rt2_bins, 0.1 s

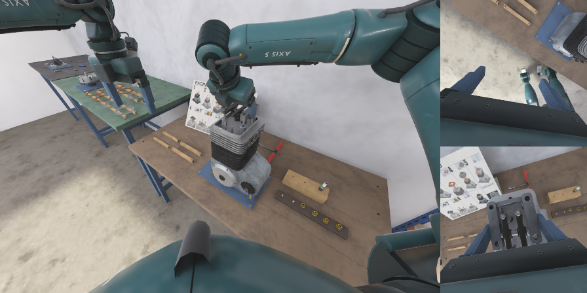R 510 -119 362, 41 -38 -83, -70 -71 -2, 89. L 523 184 387, 1 0 -100, -46 -89 0, 110. Base. Head -7 43. Camera 109 -10 583, 73 -9 -68, -13 -99 0

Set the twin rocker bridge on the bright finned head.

0 128 128 129 128 128 128 73 128 128 128 128 128 128 0 128 128 128 128 128
